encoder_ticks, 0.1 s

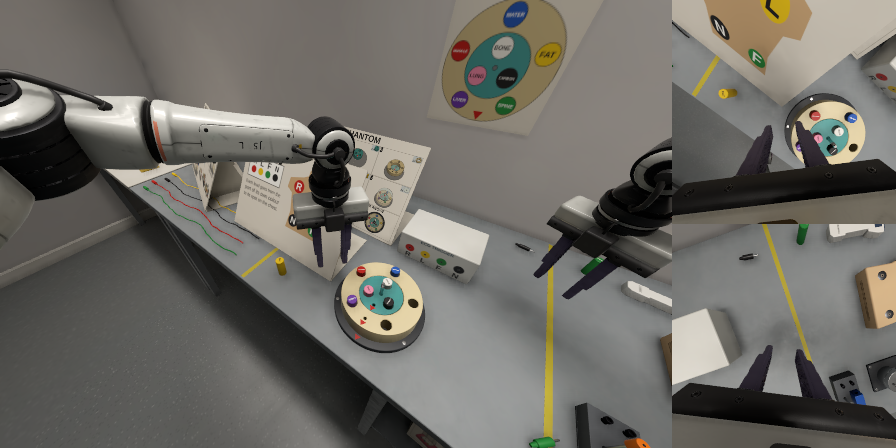R joints 114 78 -112 109 -92 91 -86, 413 -437 134, 6 -12 -99, -90 -44 0, 42. L joints 106 10 -107 82 -72 78 -101, 479 9 127, 1 -1 -100, 19 -98 1, 42. Torso joints 395. Base. Head 0 41. Camera 154 0 512, 75 0 -66, 0 -100 0
3350,2933,775,3287,1001,3081,1068,42,3256,2163,827,2983,1227,2935,900,42,395,0,0,2048,2048,2517

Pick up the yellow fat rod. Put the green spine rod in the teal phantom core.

3335,2931,774,3198,957,3060,984,42,3260,2228,819,3030,1219,2940,784,42,397,0,0,2048,2047,2518
